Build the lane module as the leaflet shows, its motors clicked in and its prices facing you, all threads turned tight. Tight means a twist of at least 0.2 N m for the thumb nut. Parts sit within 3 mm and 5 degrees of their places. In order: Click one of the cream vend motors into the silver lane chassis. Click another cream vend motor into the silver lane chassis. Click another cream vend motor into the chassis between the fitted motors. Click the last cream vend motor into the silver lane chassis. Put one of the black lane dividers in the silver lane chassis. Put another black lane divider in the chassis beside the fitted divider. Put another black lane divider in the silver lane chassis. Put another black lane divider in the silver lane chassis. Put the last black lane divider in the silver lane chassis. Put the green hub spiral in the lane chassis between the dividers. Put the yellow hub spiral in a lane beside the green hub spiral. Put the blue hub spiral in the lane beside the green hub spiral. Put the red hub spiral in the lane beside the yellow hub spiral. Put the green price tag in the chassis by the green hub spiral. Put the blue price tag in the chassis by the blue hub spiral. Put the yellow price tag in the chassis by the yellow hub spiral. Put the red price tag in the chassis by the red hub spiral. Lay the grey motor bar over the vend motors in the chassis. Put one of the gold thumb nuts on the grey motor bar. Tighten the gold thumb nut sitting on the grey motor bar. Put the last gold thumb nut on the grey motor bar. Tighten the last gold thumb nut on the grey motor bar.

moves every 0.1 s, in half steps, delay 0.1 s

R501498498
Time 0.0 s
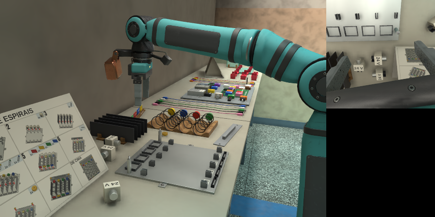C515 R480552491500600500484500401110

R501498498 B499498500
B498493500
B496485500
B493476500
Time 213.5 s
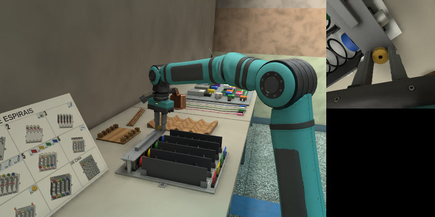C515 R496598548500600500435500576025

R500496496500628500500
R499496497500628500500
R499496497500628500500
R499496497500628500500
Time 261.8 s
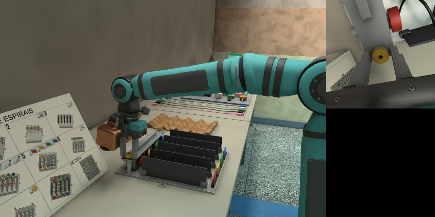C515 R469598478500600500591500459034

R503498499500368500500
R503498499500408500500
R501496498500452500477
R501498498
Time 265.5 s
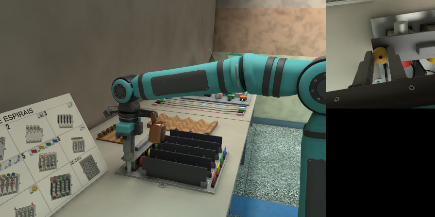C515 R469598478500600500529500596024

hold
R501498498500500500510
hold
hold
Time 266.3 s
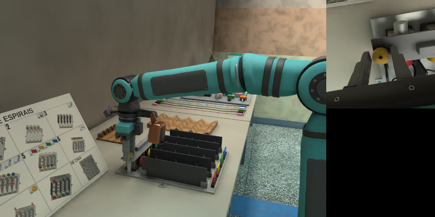C515 R469598478500600500528500596034

R501498498500374500500
R503498499500364500500
R503498499500362500500
R503498499502362501500
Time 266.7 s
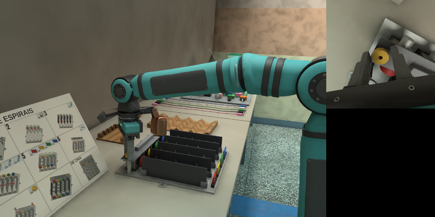C515 R469598479500600500458501591034

R502498496502362501500
R502498496502362501500
R501496498500362500500
R503496499500362500500
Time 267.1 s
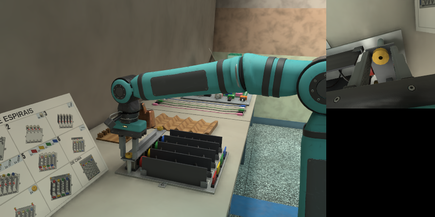C515 R469598478500600500405500530034

R503496499499362502500
R503498499499362502500
R501498498499362502500
R501498498500360500500
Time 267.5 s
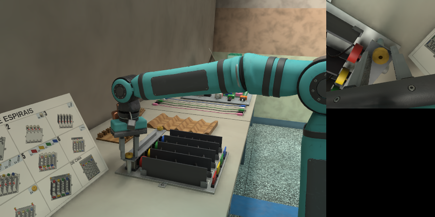C515 R469598478500600500414500450034

R501498498500360500500
R503496499500362500500
R503498499500362500500
R503498499500362500500
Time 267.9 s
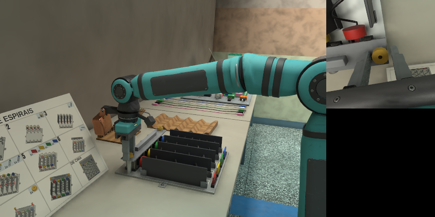C515 R469598478500600500480500402034

R501498498499362502500
R501496498499362502500
R501496498500362500500
R503498499500362500500
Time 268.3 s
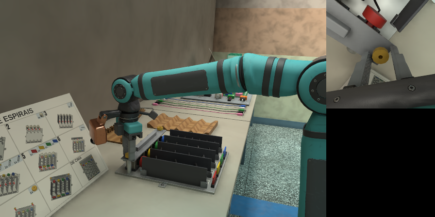C515 R469598478500600500559500419034

R503498499500362500500
R503498499498362499500
R501496498500362500500
R501498498500368500500
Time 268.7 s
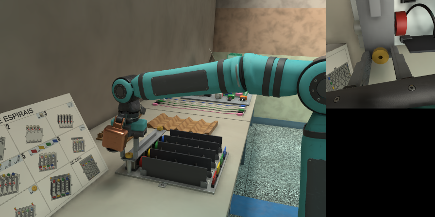C515 R469598478500600500599500489034

R501498498500408500500
R503498499500452500477
hold
hold
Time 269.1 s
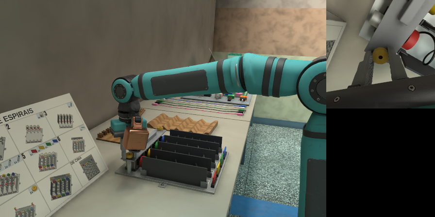C515 R469598478500600500592500539025

hold
R501498498500508500490
R501498498500546500490
R501498498500592500490
R501498498501626498500
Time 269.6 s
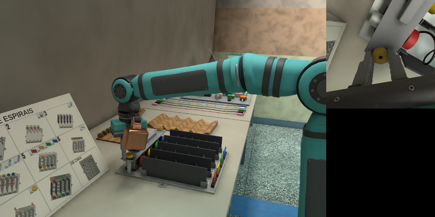C515 R469598478500600500594500533025

R501498498500636500500
R501498498500638500500
R501498498500638500500
R501498498500638500500
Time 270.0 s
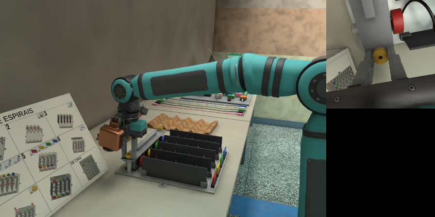C515 R469598478500600500591500458024

R501498498502638501500
R501498498502638501500
R501498498502638501500
R501498498502638501500
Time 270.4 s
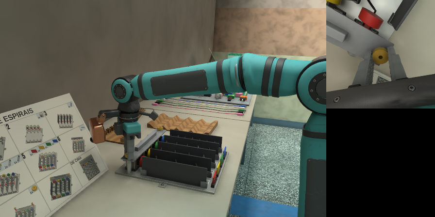C515 R469598478500600499530499405024

R501498498502640501500
R501498498502640501500
R501498498503638499500
R501498498501638498500
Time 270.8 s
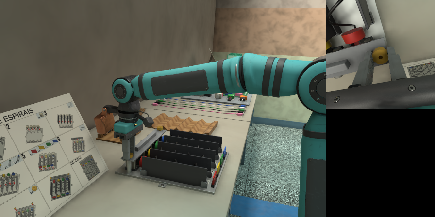C515 R469598479500600499449499414024

R501498498501638498500
R501498498500638500500
R501498498501638498500
R501498498501638498500
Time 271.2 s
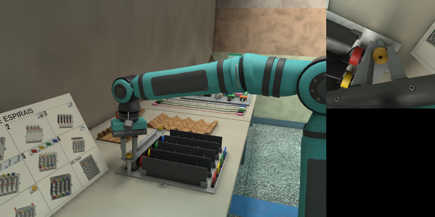C515 R469598479500600500402500480024

R501498498501638498500
R501498498500638500500
R501498498500638500500
R501498498500640500500
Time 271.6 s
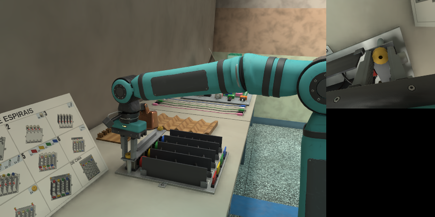C515 R469598479500600500419500559024

R501498498500640500500
R501498498500638500500
R501498498500630500500
R501498498500592500500
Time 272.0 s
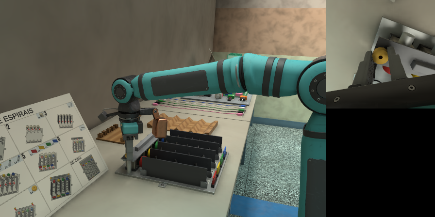C515 R469598479500600500490500599024

R501498498500548500500
hold
hold
hold
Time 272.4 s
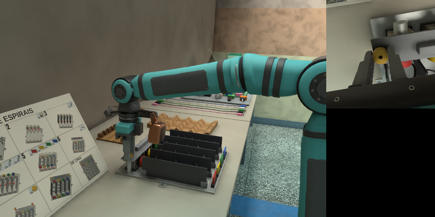C515 R469598478500600500530500595024

R501498498500500500510
hold
hold
hold
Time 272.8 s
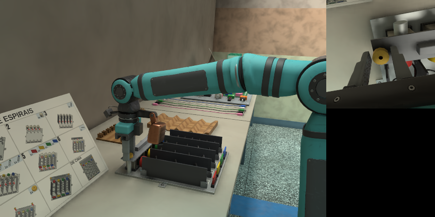C515 R469598478500600500530500595034

R503496499500492500500
R503496499500454500500
R501496498500408500500
R501498498500374500500
R501498498500364500500
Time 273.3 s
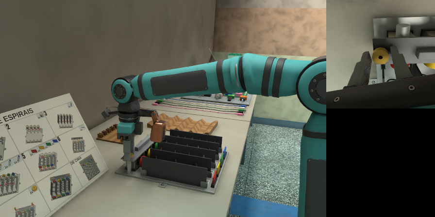C515 R469598479500600500508500600034

R503498499500362500500
R503498497502362501500
R503498497502362501500
R502496496502362501500
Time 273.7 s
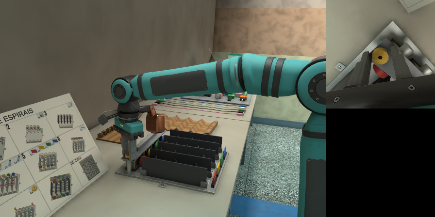C515 R469598479500600500432501573034

R501496498500362500500
R501496498500360500500
R503498499500360500500
R503498499499362502500
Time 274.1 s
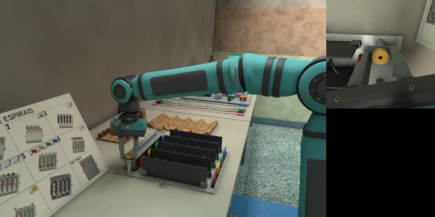C515 R469598478500600500400500499034

R503498499499362502500
R501498498499362502500
R501498498500362500500
R501496498500362500500
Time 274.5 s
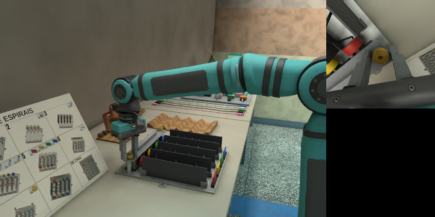C515 R469598478500600500434500425034

R503496499500362500500
R503496499500362500500
R503498499500362500500
R501498498500362500500
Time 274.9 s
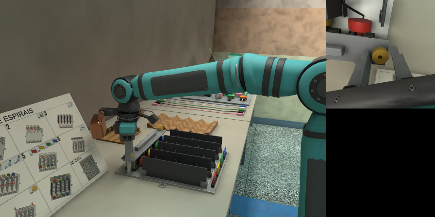C515 R469598478500600500500500400034

R501498498500362500500
R501498498498362499500
R503498499498362499500
R503498499498362499500
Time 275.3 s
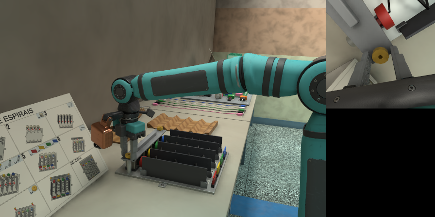C515 R469598478500600500581500441034

R503498499500362500500
R501496498500368500500
R501498498500408500500
R501498498500452500477
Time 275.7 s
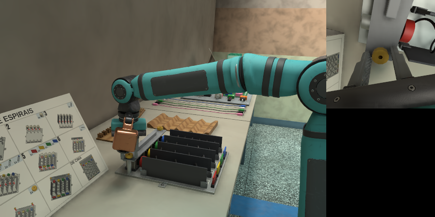C515 R469598478500600500598500519034

hold
hold
hold
R501496498500508500490
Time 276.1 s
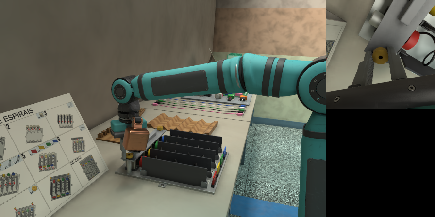C515 R469598478500600500592500540025

R501496498500544500490
R501496498500588500490
R501496498500620500500
R501496498500630500500
